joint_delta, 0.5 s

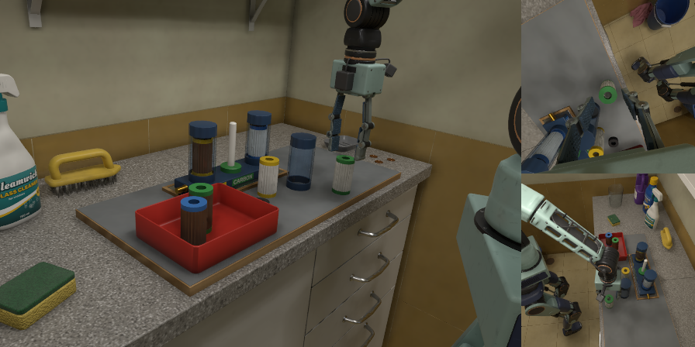R joints 69 26 19 108 -12 48 -100, 304 -368 998, -1 0 -100, -84 55 1, 62. Torso joints 403. Base. Camera 244 553 1268, 25 -90 -36, -95 -29 7

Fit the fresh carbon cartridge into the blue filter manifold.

R493530488513486457509500
